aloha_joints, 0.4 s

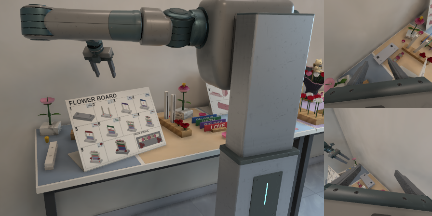R joints 45 34 -15 117 -104 72 7, 658 -128 485, 51 79 -35, 76 -60 -25, 128. L joints 109 83 -116 122 -100 47 14, 572 410 320, 53 -28 -80, -47 -88 0, 73. Torso joints 805. Base. Camera -806 600 585, 90 -32 -31, -33 -94 1
[1.895, 1.456, -2.018, 2.125, -1.750, 0.812, 0.237, 0.57, 0.777, 0.589, -0.268, 2.039, -1.812, 1.263, 0.126, 1.00, 0.805, 0.000, 0.000, 0.000]

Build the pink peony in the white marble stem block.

[1.852, 1.310, -2.035, 2.336, -1.943, 0.787, 0.487, 0.57, 0.775, 0.589, -0.267, 2.039, -1.812, 1.263, 0.125, 1.00, 0.806, 0.000, 0.000, -0.001]
